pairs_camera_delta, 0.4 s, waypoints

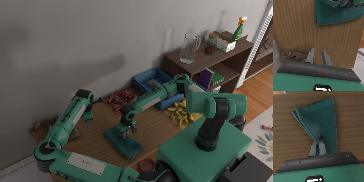R -71 278 1367, -11 78 61, -76 34 -56, 8. L -277 185 1282, -4 75 66, 35 63 -69, 29. Base. Camera 1158, 4 -75 -66

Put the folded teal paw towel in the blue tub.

R: position x=-6 y=-69 z=-52 rotation rx=+3.5 ry=+2.7 rz=-2.8 grip=-1 | L: position x=+0 y=+0 z=+0 | base forward=+0 left=+0 turn_left=+0.0
